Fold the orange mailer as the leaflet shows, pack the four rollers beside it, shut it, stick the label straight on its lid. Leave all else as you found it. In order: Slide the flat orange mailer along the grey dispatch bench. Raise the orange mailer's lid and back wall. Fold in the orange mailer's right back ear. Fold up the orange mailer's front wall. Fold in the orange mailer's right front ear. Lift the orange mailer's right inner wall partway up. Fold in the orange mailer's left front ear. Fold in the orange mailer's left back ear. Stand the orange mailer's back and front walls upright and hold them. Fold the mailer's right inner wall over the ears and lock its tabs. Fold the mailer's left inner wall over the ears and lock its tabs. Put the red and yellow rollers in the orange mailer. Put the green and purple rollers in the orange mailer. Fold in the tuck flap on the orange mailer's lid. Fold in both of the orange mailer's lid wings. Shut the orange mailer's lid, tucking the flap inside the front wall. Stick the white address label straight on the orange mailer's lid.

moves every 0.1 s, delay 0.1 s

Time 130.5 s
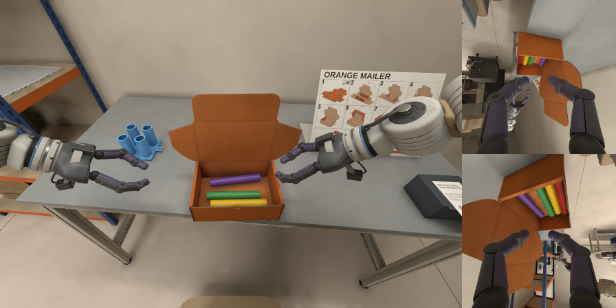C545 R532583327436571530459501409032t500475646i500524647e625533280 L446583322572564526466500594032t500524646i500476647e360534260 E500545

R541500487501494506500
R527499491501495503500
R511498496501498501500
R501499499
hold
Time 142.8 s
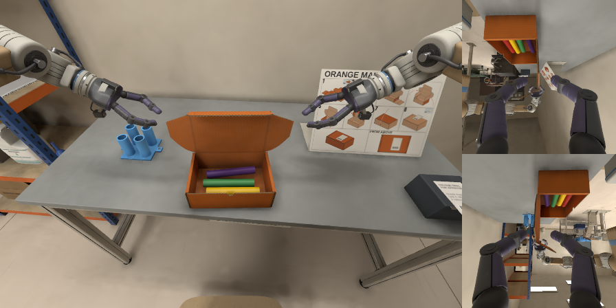C545 R552572363418557504495499400040t500471645i500528646e601525297 L444572364582558504495500600039t500528646i500473646e394525297 E500545

hold
hold
R500500498
hold
R499500497 L500499497
R498500496
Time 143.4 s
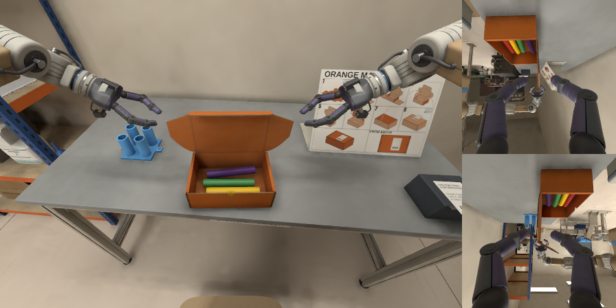C545 R551572364418557504495500400040t500471645i500528646e599526299 L444572364582558504495500600039t500528646i500473646e394525297 E500545

hold
hold
hold
R492504497t500504500i500496500 L508505498t500495500i500504500
R484510497 L516510498
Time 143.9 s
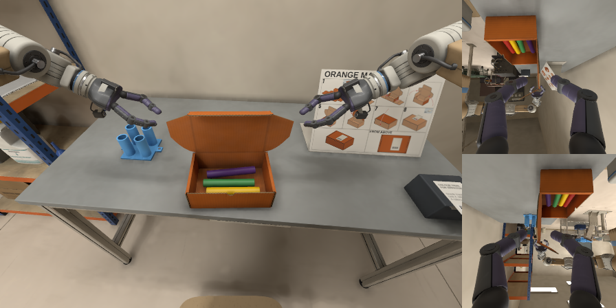C545 R550573364418557504495500400040t500472645i500528646e599526299 L444573364582558504495499600039t500528646i500473646e394525297 E500545

R481512498i500496500 L519512498t500495500
R481511499500500499500t500504500i500496500 L519512498t500495500i500504500
R481511499i500496500 L519511498499499499500t500495500i500504500
R482510498t500504500i500496500 L517511498t500495500
R489506498t500504500i500496500 L511506498t500495500i500504500
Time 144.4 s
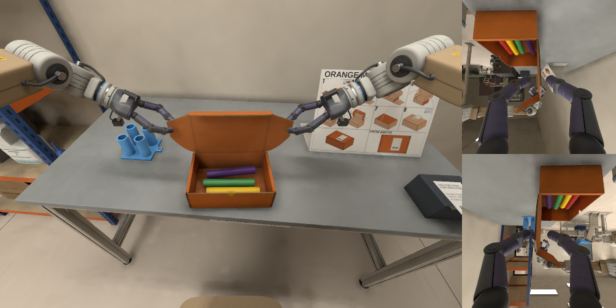C545 R540580364419558504495500400027t500478645i500521646e597530300 L454580364582557504495501600025t500520646i500479646e395529298 E500545

Ri500496500 Lt500495500i500504500
Rt500503500i500496500 Lt500495500
Rt500504500i500496500 Lt500495500i500504500
Ri500496500 Lt500495500i500504500
Rt500504500i500496500 Lt500495500
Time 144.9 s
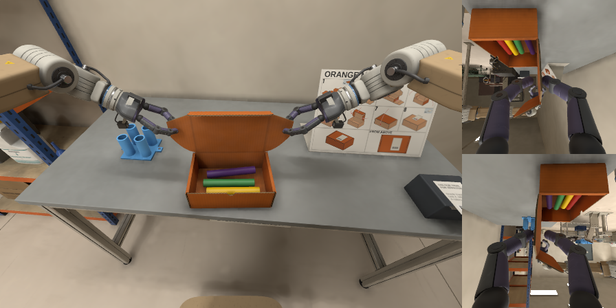C545 R539581364419558504495500400016t500483645i500516646e597532301 L456581364582557504495501600012t500512646i500484646e396531299 E500545

Rt500503500i500496500 Lt500495500i500504500
R499499496500501500500t500504500i500496500 L501499497500499500500t500495500i500504501
R499500492500507500500i500496500 L501500494500493501500t500496500
R499500489500514500500t500504500i500501500 L501499489500486501500t500501500i500504500
R500498487500517499500t500501500 L501498487500482501500t500501500e465509478
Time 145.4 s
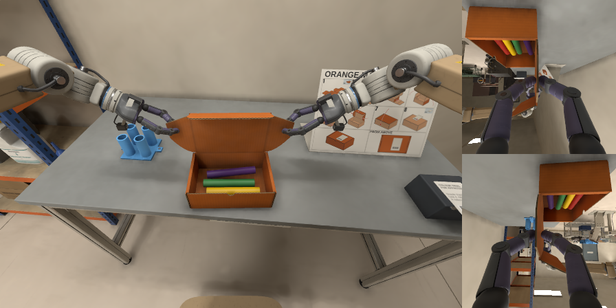C545 R538582363419558510487500401006t500488646i500510646e602534298 L456582363581558510487501599001t500506646i500488647e392531297 E500545

R499497488500518499500t500502499i500496498 L502498488500482501500t500494498i500508497e472507480
R497498489500518500500t500506497i500488495e523512481 L503498489500482500500t500488495i500514493
R496499490500518500500t500510495i500481492e517510484 L504498489500482500500t500485493i500519491
R495497490500517499500t500508496i500487494e511506488 L505498490500483501500
R494499489499518499500t500509496 L506500490499483501500t500486493i500518491
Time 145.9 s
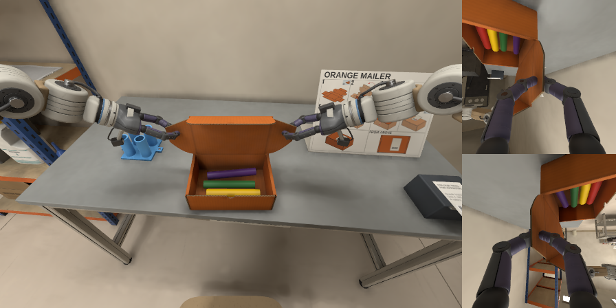C545 R537582358428560537454500411000t500490645i500506644e618543287 L457582358572559537454500589000t500506646i500491646e376535286 E500545

R492498490499518499500t500511495i500488494 L508499489499482501500
R490498490499517499500i500489495 L510498489499483501500
R487499488499517499500 L512499489499483501500
R485499488500517499500 L515499489499483501500
R482500488500517499500 L518499488500483501500
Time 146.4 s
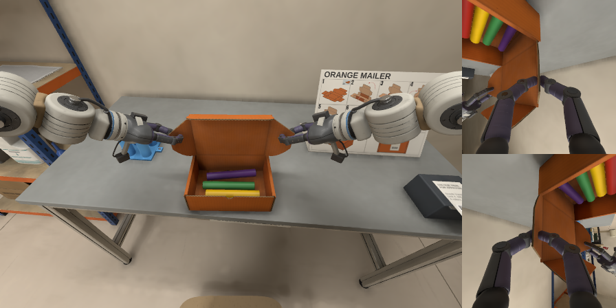C545 R534582354446562558427500432000t500490645i500505644e620543286 L461582354554562557427501568000t500506646i500492646e375534284 E500545

R479500488500517500500 L521500488500483500500
R475501489502516501500 L525502490501484499500
R474503491503513501500 L526504490503487499500
R482508487504506502500 L518508486505494499500
R492513481505500502500t500509496i500486493 L510513481505500498500
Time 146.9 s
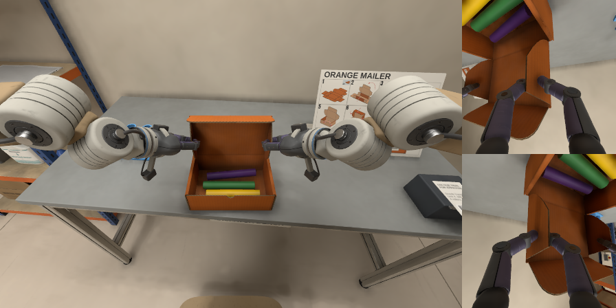C545 R524583349463558572411500455000t500491644i500508646e605540298 L471583349537558573411501545000t500505645i500489647e390530296 E500545

R496518478505496502500 L506518478505504497500
R495520479505494503500 L505520480505506497500
R495520482506493504500i500483491 L506520483505507497500t500488495i500521489
R495518485506493504500 L507518485506507496500
R498516487507493504500 L504516487507507495500
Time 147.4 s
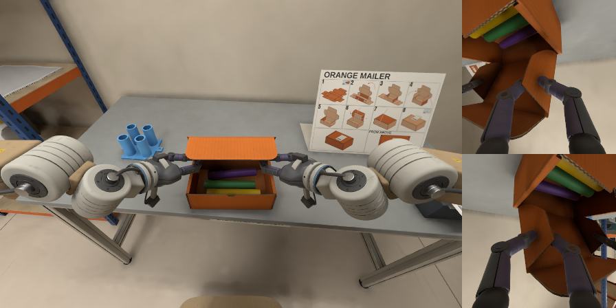C545 R523592340456547577413499451003t500489644i500508646e611557291 L472591340543548577413501549001t500506646i500488648e384545293 E500545

R500517489510492506500 L500517489510508494500
R502520491513492507500e509544450 L498520491513508493500
R504523493515493508500 L496523493515508492500
R503523495514493508500 L497523494514507492500
R501511498508494504500 L499511498508506496500
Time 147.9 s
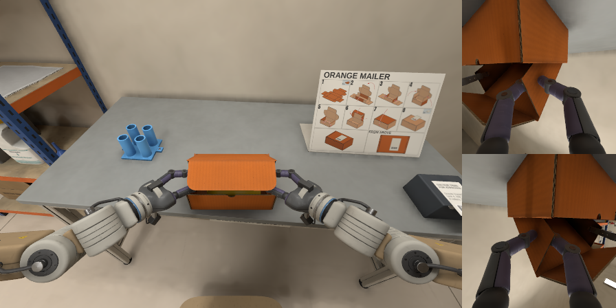C545 R525602335444527578419499442002t500489644i500508646e619581266 L470602335556527578418501558000t500505646i500488648e376574272 E500545

R500496501502495500500 L500496501502505500500
R500489503499495498500 L500489503499505502500
R499487503499495498500 L501487502499505502500
R499486503499495498500 L501486502499505502500
R499487502499495498500 L501488502498505502500
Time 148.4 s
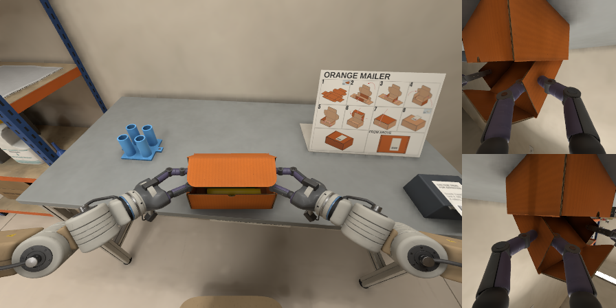C545 R526599336439526575422500437002t500489644i500508646e623577265 L469599336561526575422501562000t500505646i500489648e372571269 E500545

R498492500499496498500 L502492501
hold
R497498499
Lt500489495i500522488
hold
